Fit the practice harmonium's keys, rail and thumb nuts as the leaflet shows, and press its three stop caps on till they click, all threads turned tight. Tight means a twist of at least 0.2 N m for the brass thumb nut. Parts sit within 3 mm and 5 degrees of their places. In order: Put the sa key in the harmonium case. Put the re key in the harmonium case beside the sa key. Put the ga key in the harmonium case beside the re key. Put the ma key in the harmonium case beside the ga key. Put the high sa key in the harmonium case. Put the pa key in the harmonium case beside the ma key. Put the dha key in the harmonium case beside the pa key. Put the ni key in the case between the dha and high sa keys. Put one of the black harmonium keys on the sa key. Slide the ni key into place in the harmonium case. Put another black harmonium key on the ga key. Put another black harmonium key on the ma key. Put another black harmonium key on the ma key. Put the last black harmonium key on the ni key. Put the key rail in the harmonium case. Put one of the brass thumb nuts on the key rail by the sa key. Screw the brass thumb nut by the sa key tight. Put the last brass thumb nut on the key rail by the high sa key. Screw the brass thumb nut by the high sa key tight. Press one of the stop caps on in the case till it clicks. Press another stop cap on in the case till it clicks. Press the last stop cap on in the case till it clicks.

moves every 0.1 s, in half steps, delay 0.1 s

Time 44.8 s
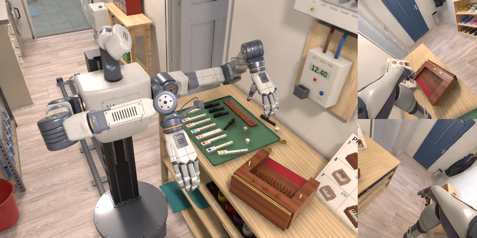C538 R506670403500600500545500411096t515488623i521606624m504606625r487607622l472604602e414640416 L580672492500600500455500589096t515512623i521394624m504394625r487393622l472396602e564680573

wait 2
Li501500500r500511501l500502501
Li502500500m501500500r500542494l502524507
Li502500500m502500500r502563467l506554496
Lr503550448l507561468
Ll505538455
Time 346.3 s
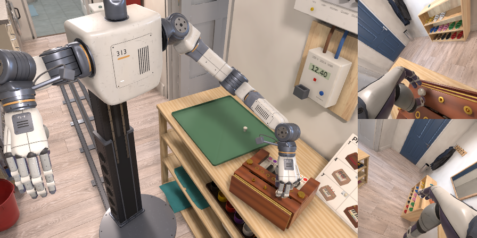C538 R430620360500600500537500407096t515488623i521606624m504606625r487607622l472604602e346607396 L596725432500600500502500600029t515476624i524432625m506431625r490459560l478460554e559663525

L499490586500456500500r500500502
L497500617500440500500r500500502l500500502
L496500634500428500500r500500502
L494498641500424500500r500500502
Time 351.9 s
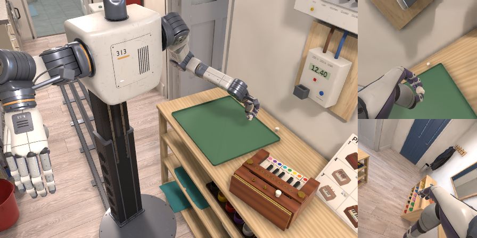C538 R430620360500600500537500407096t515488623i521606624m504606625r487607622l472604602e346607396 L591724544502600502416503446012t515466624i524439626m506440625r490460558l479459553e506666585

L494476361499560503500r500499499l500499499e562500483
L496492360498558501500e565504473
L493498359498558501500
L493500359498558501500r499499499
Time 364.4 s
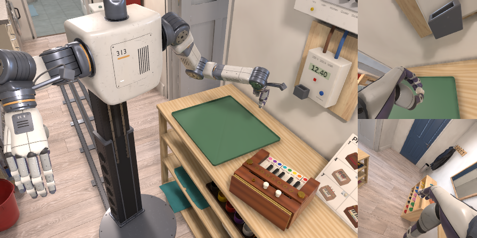C538 R430620360500600500537500407096t515488623i521606624m504606625r487607622l472604602e346607396 L601706544500600501453501412012t515468624i524440625m506440625r490458556l478458551e524672572

L501506470500504500500e512500491
L499508458500506500500e517500489
L498510445500508500500e521502483
L498512434500510500500e525504476
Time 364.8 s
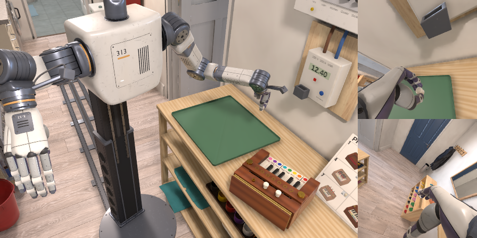C538 R430620360500600500537500407096t515488623i521606624m504606625r487607622l472604602e346607396 L601707538500600501451501413012t515468624i524440625m506440625r490458556l478458551e526672570

L499510423498510501500e532504471
L496510412498512501500e536502465
L493510402498514501500e537502458
L488508395500516500500e540502453
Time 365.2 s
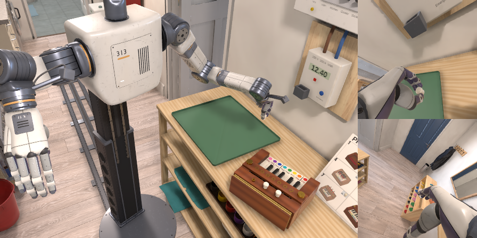C538 R430620360500600500537500407096t515488623i521606624m504606625r487607622l472604602e346607396 L601709523500600500444500417012t515468624i524440625m506440625r490458556l478458551e532673564

L483506389500516500500e542500448
L479502384498518501500e544498442
L474498381498520501500e544494436
L470496383498520501500e546490435
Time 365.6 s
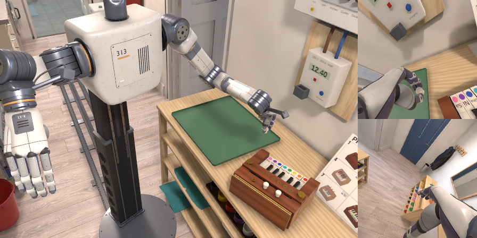C538 R430620360500600500537500407096t515488623i521606624m504606625r487607622l472604602e346607396 L597710500500600500435500424012t515468624i524440625m506440625r490458556l478458551e541673553

L469494396498518501500e551478444
L473494418500514500500e555466460
L474494431500514500500e554460462
L470492428498514501500e551460455
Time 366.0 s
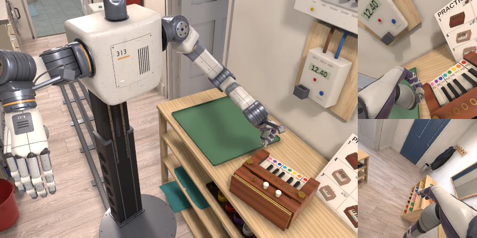C538 R430620360500600500537500407096t515488623i521606624m504606625r487607622l472604602e346607396 L592709479501600501426501433012t515468624i524440625m506440625r490458556l478458551e551669542

L463492420499516503500e543464445
L457490409499520503500e536468433
L448488404498524501500e529472425
L444488410498524501500e523470427
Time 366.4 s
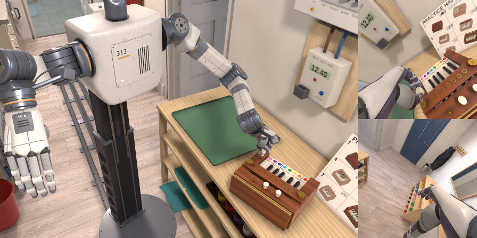C538 R430620360500600500537500407096t515488623i521606624m504606625r487607622l472604602e346607396 L584708462500600500419500442012t515468624i524440625m506440625r490458556l478458551e560661530

L454492436500520500500e526462445
L475496467500514500500e530454467
L493498494e532452488
L503498503499502503500e529454497
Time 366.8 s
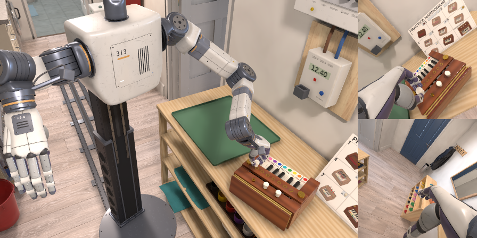C538 R430621360500600500537500407096t515488623i521606624m504606625r487607622l472604602e346607396 L575706449501600501411501454012t515468624i524440625m506440625r490458556l478458551e566654518

L507498508e524456501
L510498509t500483495i498509497m500507498r500499499l500500499e520462503
L509498507e516468502
L507498508e512476504
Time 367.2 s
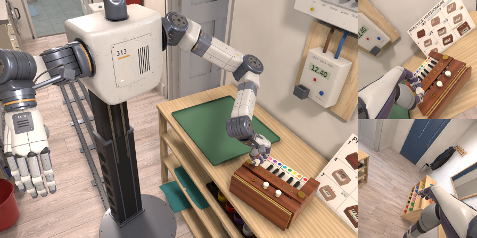C538 R430620360500600500537500407096t515488623i521606624m504606625r487607622l472604602e346607396 L576706450500600500411500455012t515468624i524440625m506440625r490458556l478458551e571645518

L505498507m499509496e508484503
hold
hold
hold
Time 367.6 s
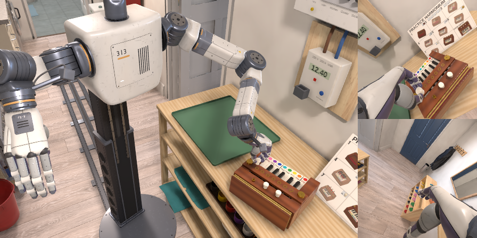C538 R430620360500600500537500407096t515488623i521606624m504606625r487607622l472604602e346607396 L577706451500600500411500455012t514467624i523440625m506440625r490457555l478458550e573642519

L502508499
L502520499
L500542500
L500558500
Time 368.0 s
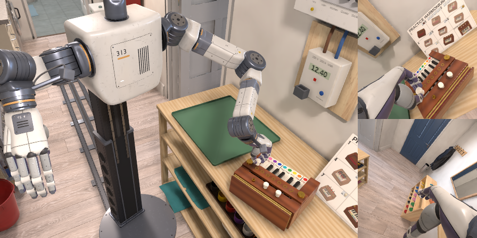C538 R430620360500600500537500407096t515488623i521606624m504606625r487607622l472604602e346607396 L578707451500600500411500455012t514467624i523440625m506440625r490457555l478458550e573642519

L498568501
L500564500
L500548500e491514488
L500530500
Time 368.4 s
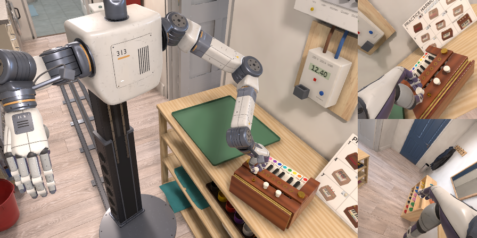C538 R430620360500600500537500407096t515488623i521606624m504606625r487607622l472604602e346607396 L578720451500600500411500455012t514467624i523440625m506440625r490457555l478458550e570648517

L500514500
hold
L500500500
Lt503484494
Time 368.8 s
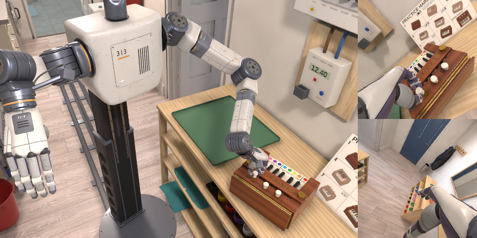C538 R430620360500600500537500407096t515488623i521606624m504606625r487607622l472604602e346607396 L578724451500600500411500455012t514467624i523440625m506440625r490457555l478458550e569649516

hold
hold
L502504499
L501506497
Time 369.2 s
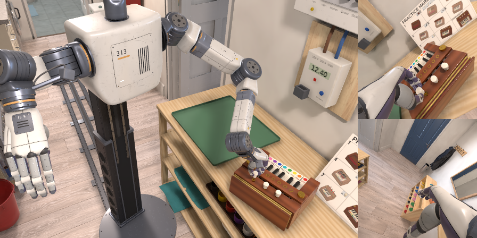C538 R430620360500600500537500407096t515488623i521606624m504606625r487607622l472604602e346607396 L578724451500600500411500455012t515467624i523440625m506440625r490457555l478458550e569649516

L499510498
L500510500
L500512500
L500510500
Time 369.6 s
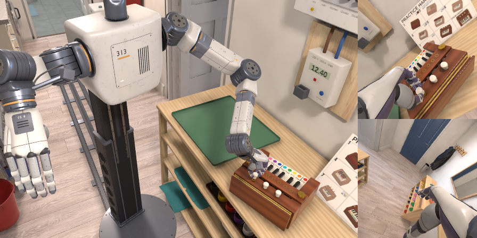C538 R430620360500600500537500407096t515488623i521606624m504606625r487607622l472604602e346607396 L578726451500600500411500455012t515467624i523440625m506440625r490457555l478458550e569649516

L500510500
L500510500
L500512500
L500510500
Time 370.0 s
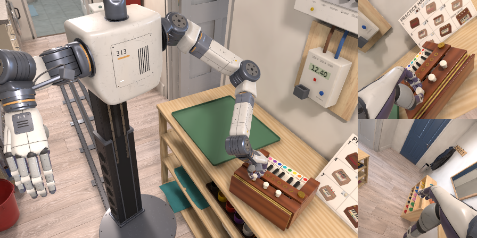C538 R430620360500600500537500407096t515488623i521606624m504606625r487607622l472604602e346607396 L578728451500600500411500455012t515468624i523440625m506440625r490457555l478458550e568650515

hold
L500500500
hold
hold
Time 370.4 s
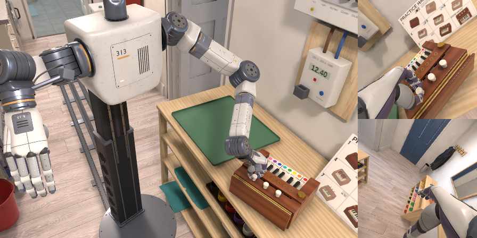C538 R430620360500600500537500407096t515488623i521606624m504606625r487607622l472604602e346607396 L578729451500600500411500455012t515468624i523440625m506440625r490457555l478458550e568651515

hold
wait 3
L500504500t501483495
L500506500
L500510500
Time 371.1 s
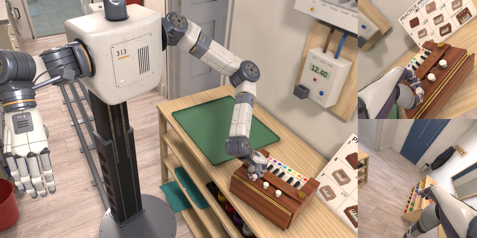C538 R430620360500600500537500407096t515488623i521606624m504606625r487607622l472604602e346607396 L578729451500600500411500455012t515468624i523440625m506441625r490457555l478458550e568651515

L500512500
L500514500
L500514500
L500514500
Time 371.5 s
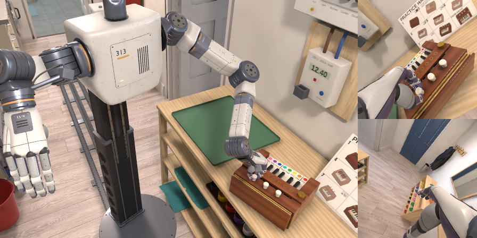C538 R429620360500600500537500407096t515488623i521606624m504606625r487607622l472604602e346607396 L578730451500600500411500455012t514468624i523441625m506441625r490457555l478458550e567651515

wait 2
L502510499t501491498i499504499m500504499
L502506499t501500500i500501500m500501500
Lt500502500i500498500m500498500
L500504500t500504500i500496500m500496500
L500492500t500509500i500488500m500488500r500501502l500501501
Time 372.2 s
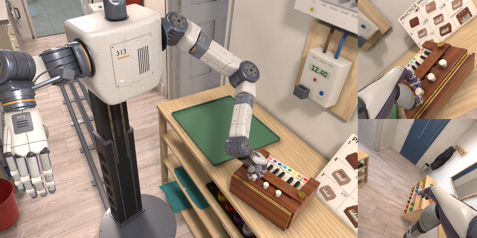C538 R430620360500600500537500407096t515488623i521606624m504606625r487607622l472604602e346607396 L578730451500600500411500455017t514471624i523440625m506439625r490457555l478458550e567651515

L501470504t501512500i500486500m500485500r500502506l501502505
L506436517t501508500i500490500m500490500r500501504l501501504
L512412532t501503500r500502504l501502504
L521402554r500501505l501501504e532444563
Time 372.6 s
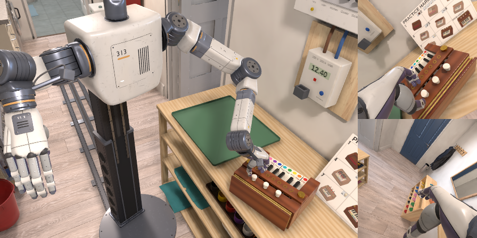C538 R430620360500600500537500407096t515488623i521606624m504606625r487607622l472604602e346607396 L579721453500600500411500455041t515481624i523426625m506425625r490459560l478460555e569649518

L528406573e530436578
L533434586l500499503
L534464590r500500502l500500502
L530490583
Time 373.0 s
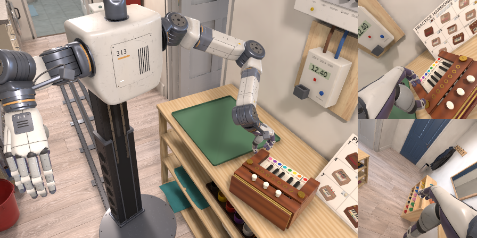C538 R430620360500600500537500407096t515488623i521606624m504606625r487607622l472604602e346607396 L584705468500600500411500455041t515481624i523426625m506425625r490460565l479461559e575637533

L526502569
L517508545
L509508524
L504504509
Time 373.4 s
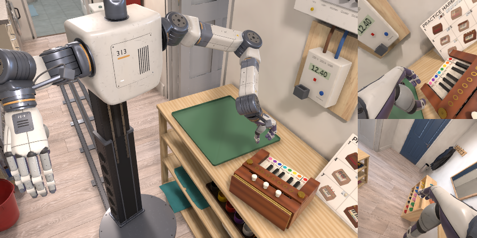C538 R430620360500600500537500407096t515488623i521606624m504606625r487607622l472604602e346607396 L589705481500600500411500455041t515481624i523426625m506425625r490460566l479461560e574632547

hold
hold
hold
hold
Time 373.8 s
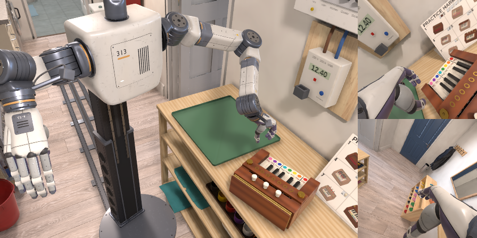C538 R430620360500600500537500407096t515488623i521606624m504606625r487607622l472604602e346607396 L589705481500600500411500455041t515481624i523426625m506425625r490460566l479461560e574632548

hold
hold
hold
hold
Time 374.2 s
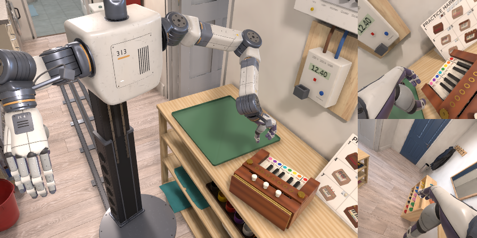C538 R430620360500600500537500407096t515488623i521606624m504606625r487607622l472604602e346607396 L589705481500600500411500455041t515481624i523426625m506425625r490460566l479461560e574632548

done
